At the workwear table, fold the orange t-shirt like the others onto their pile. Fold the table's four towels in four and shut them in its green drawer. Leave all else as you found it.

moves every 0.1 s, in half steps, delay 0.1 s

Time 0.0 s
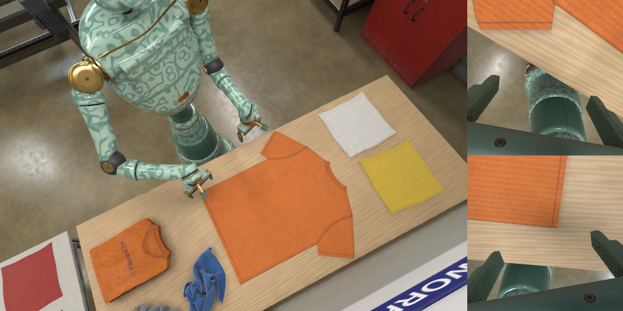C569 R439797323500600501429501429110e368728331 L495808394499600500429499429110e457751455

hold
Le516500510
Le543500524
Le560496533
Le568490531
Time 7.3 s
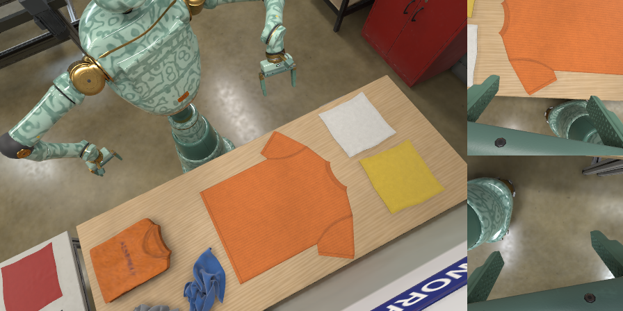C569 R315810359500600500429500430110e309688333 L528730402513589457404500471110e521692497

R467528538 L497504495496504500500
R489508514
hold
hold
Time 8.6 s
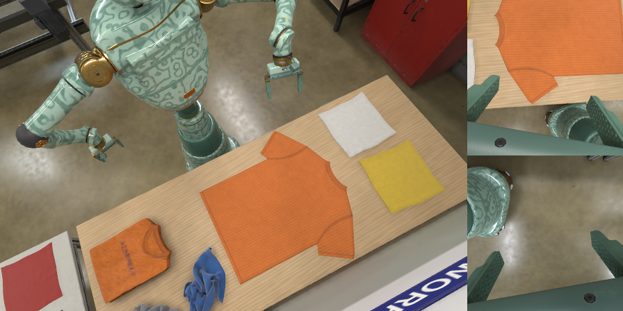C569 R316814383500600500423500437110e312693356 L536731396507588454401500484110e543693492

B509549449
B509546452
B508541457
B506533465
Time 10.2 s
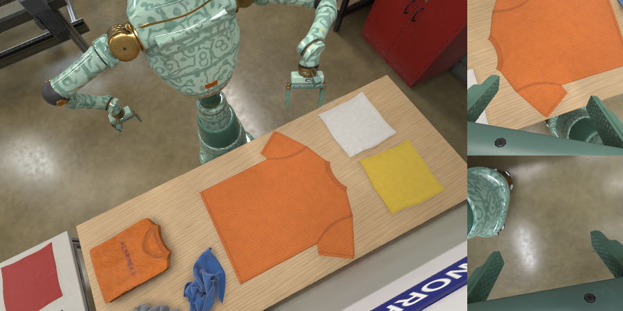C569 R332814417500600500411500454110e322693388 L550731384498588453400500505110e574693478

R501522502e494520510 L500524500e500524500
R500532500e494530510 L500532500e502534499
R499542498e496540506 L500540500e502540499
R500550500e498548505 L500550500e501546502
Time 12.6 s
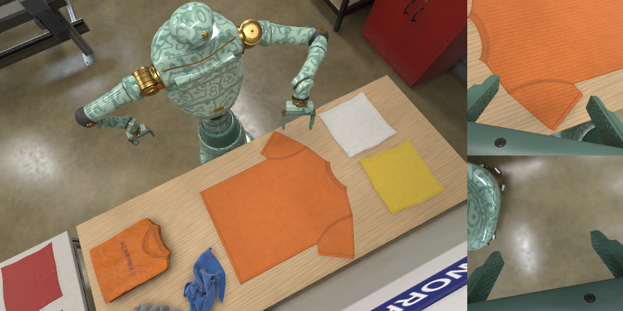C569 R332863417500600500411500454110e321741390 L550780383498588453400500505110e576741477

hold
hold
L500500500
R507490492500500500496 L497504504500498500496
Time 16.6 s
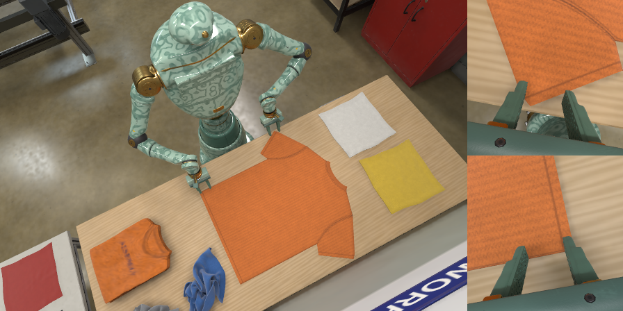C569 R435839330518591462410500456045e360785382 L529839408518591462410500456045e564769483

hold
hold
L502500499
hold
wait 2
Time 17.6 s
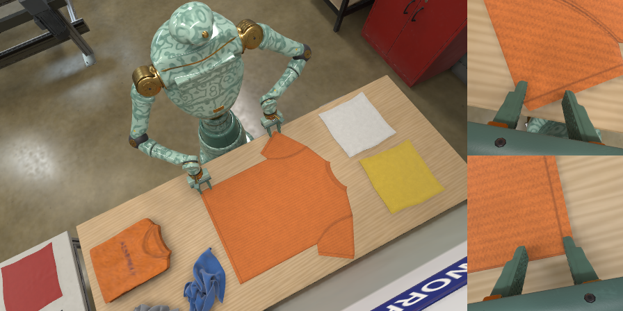C569 R436842329518591462410500456045e361786382 L530842406518591462410500456045e563770481

R505520497 L504520489
R505518497 L502518490
R503510496 L502510495
hold
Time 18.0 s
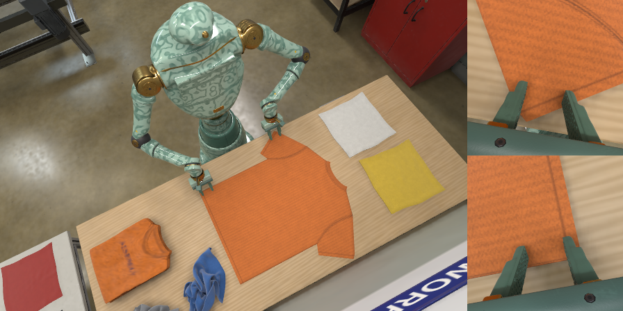C569 R437846328518591462410500456045e363787382 L531846404518591462410500456045e562772480

hold
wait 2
R500504500 L500504500
R500506500 L500506500
R501504502 L498504501
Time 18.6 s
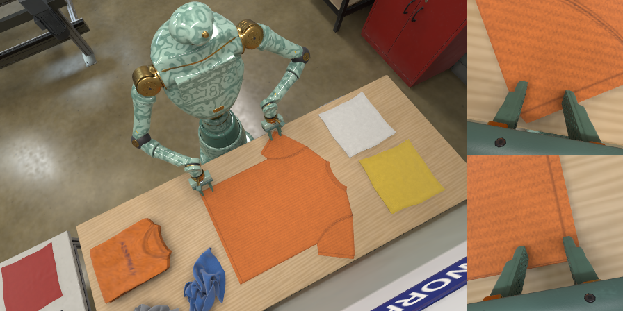C569 R437847328518591462410500456045e363787382 L531847404518591462410500456045e561772480

hold
hold
hold
R498502501 L500502500
R498504501 L500506500
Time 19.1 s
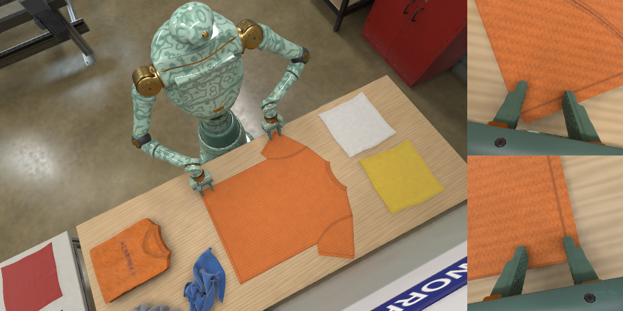C569 R437847328518591462410500456045e363787382 L531847404518591462410500456045e561772480

R500504500
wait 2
R500502500 L500502500
L500504500
R498502501
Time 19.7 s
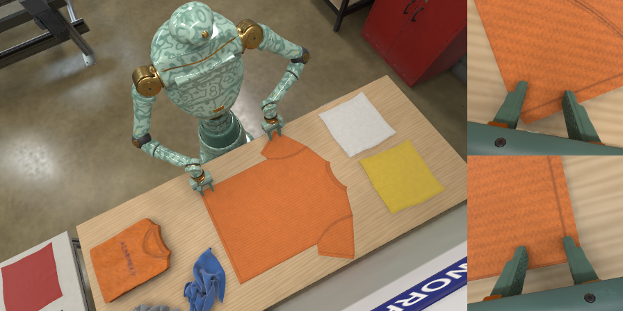C569 R437848328519591462410500456045e363788382 L531848404518591462410500456045e561773480

hold
hold
R500502500500500500493 L500504500500500500493
hold
hold
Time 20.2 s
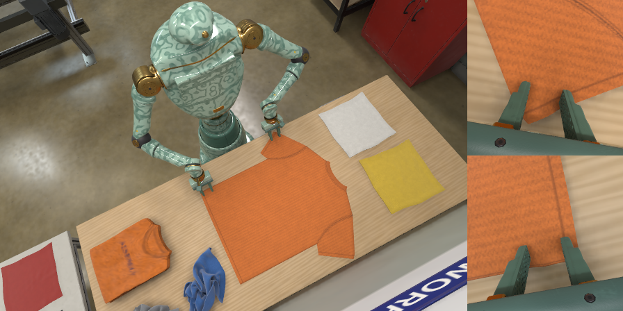C569 R437848328519590462410500456038e363788382 L531848404518590461410500456038e561773480

hold
R500502500500500500496 L501504502502500499496
hold
hold
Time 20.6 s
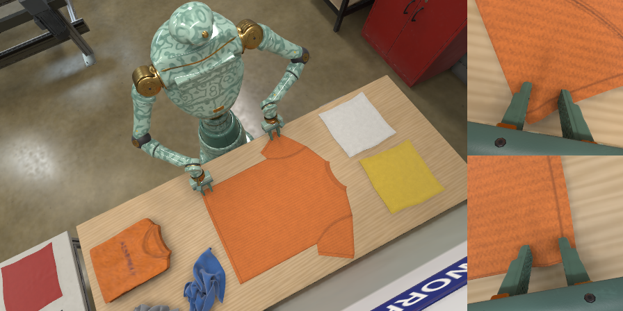C569 R437848328519590462410500456034e363788382 L531848404519591462410500457034e561773480

R498502501501502502494 L500504500500500500494
hold
R500502500500500500500
hold
R498502501500500500495 L501504502502500499495
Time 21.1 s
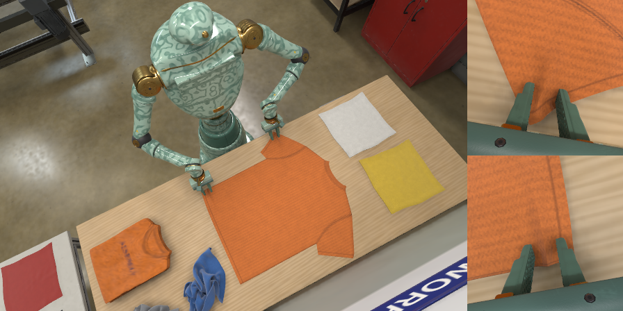C569 R437848329519591462410500456028e363788382 L531848404518590461410500457028e561773480

hold
hold
hold
R500502500501500502495 L500504500500500500495
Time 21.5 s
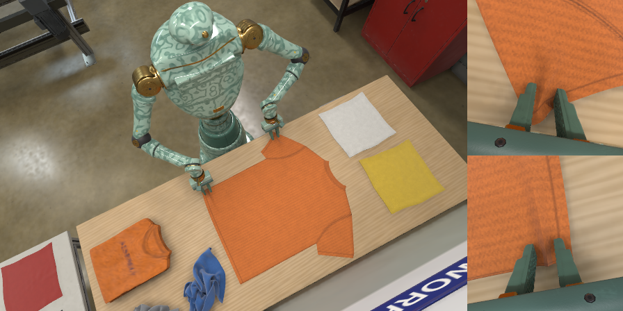C569 R437848329519590462410500457024e363788382 L531848404519590462410500457024e561773480

hold
hold
hold
R499502498500500500495 L501504502502500499495
hold
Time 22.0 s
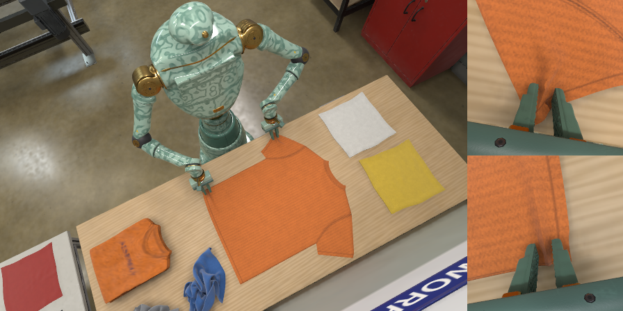C569 R437848329518591462410500457014e363788382 L531848404519590462410500457014e561773480

hold
hold
R498502501500500500495 L501504502501500502495
hold
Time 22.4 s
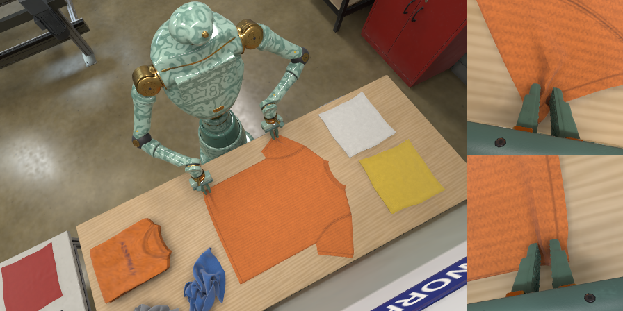C569 R437848329519591462410500456008e363788382 L531848404518591462410500457009e561773480

hold
hold
R500502500500500500497 L500504500502500499497
hold
R500502500501500502503 L501504502500500500503
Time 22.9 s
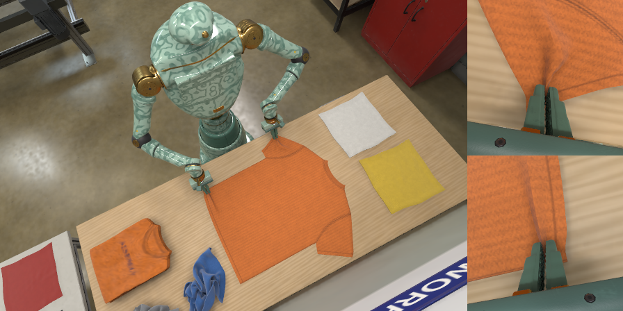C569 R437848329519590462410500456005e363788382 L531848404518591462410500457004e561773480

hold
R500502500500500500495 L500504500500500500495
hold
R497502499
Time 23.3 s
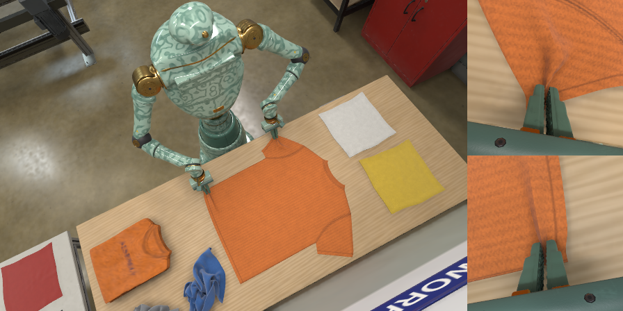C569 R437848329519591462410500456004e363788382 L531848404518590461410500457004e561773480

hold
hold
hold
R495494504 L499496507
R494488510 L496488511
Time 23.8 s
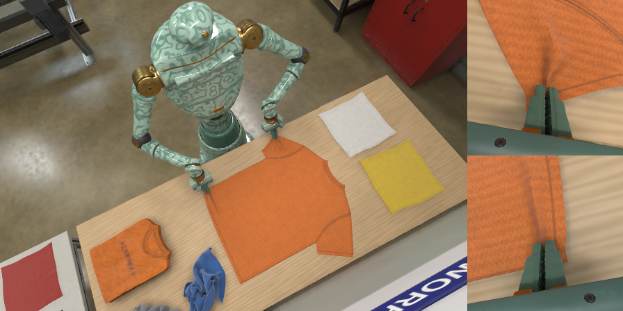C569 R437848329519591462410500456004e363788383 L531848404518591462410500457004e561773480

R493482512 L494482512
R492482515 L492482515
R489488523503500501500 L488488526503500501500
R485496534504500503500 L483496535505500502500
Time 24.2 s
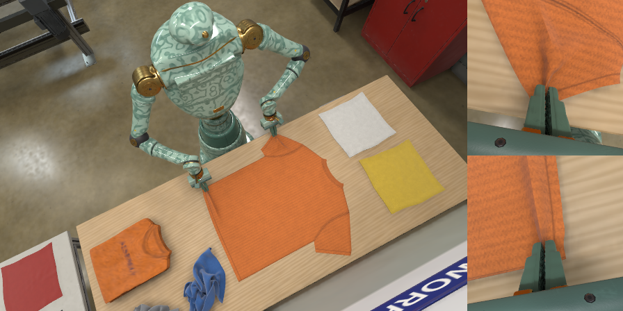C569 R435844333518591463410500456004e360787384 L529844408518591462410500457004e562771483

R481500538504500505500 L482498540505500502500
R481500538506500504500 L482498540505500502500
R481500538505500502500 L482498540507500501500
R482500540505500502500e478492509 L481498538508500503500e504494509
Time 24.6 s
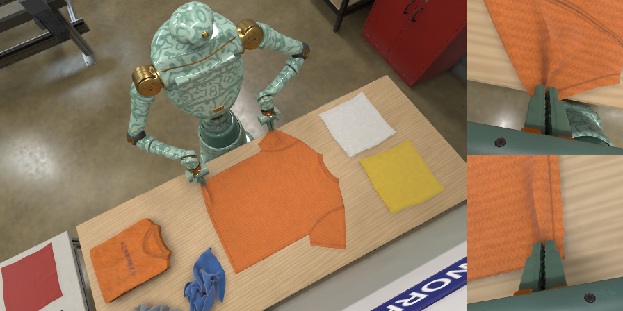C569 R431844341516593466410500456004e355786387 L525844416517593466410500457004e562770487

R482502540506500504500 L482500540506500504500
R482502540506500504500 L481500538505500502500
R481500538506500504500 L481498538505500502500
R479500539505500502500 L482498540506500504500
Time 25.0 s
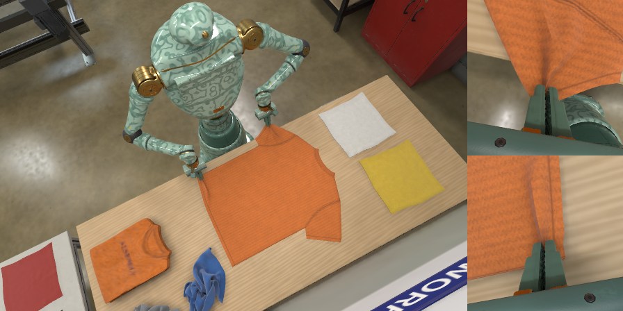C569 R427844349514594470410500456003e351785389 L521844425515594470410500457003e562769489

R481500538505500502500 L482500540506500504500
R481500538506500504500 L482500540505500502500
R481500538506500504500 L482498540505500502500
R482500540505500502500 L481498538505500502500
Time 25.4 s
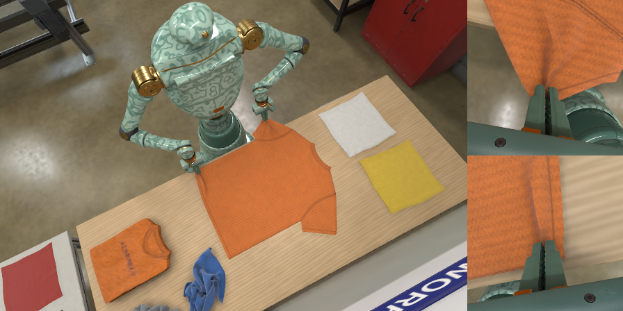C569 R423844358513596474410500456003e347783392 L517844433513596474410500457003e562768493

R482500540505500502500 L481498538506500504500
R481500538506502504500 L480498541506498504500
R481500538506500504500 L482498540505500502500
R481500538506500504500 L482498540505500502500
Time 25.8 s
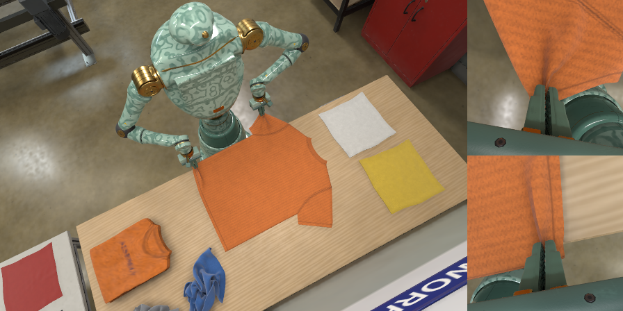C569 R418844366511597478410500456003e343781395 L513843442511597478410500457003e561767497

R481500538505500502500 L481498538505500502500e499496507
R482500537505500502500 L483498535505500502500
R489500523 L491500522505500502500
L495500509
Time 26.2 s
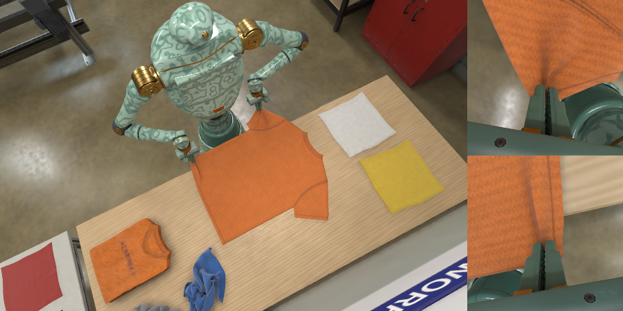C569 R415844373509598481410500456003e340780398 L509843449509598481410500456003e561766498

hold
L500500500
hold
hold
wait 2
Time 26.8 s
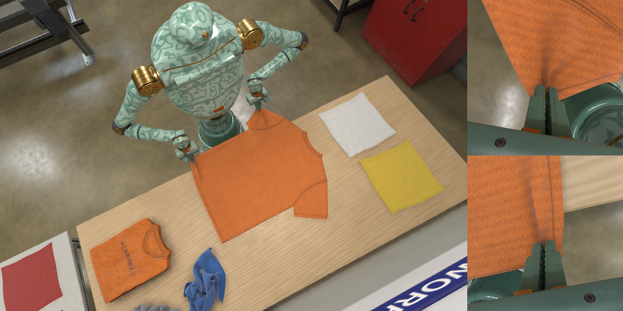C569 R415844373509598481410500456003e340780398 L509843449509598482410500457003e561767498

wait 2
R501494497507502505500 L505486493509500505500
R502488495515502508500 L508474485518500509500
R504486494517500507500 L510470480522500509500
R504486494517500507500 L508470480522500509500
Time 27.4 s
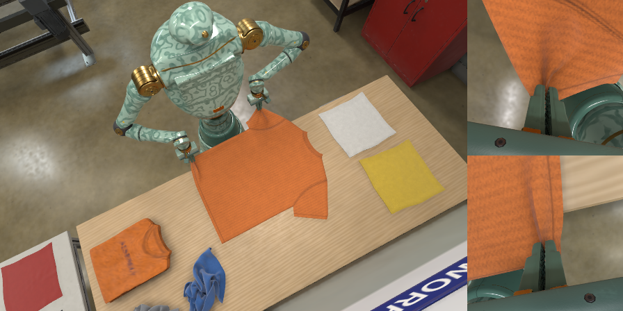C569 R415843373506599488410500457003e342781395 L510840447505599490410500457003e563765495

R502486495518500509500 L508470480523500511500
R502486495518500509500 L508470480523500511500
R504488494514500506500 L512468479520500508500
R503488492512500506500 L511466477513500505500
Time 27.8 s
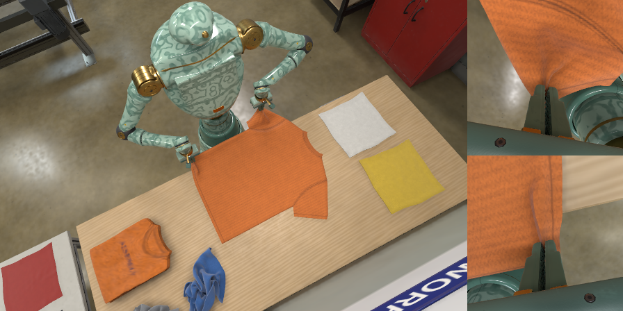C569 R416840371500600500410500456003e347782390 L512833442497600506410500457003e566764487

R504488494510500506500 L513464476511500504500
R504490494510500506500 L513466476512500506500
R504490494511500504500 L512466474512500506500
R503488492511500504500 L512466474511500504500
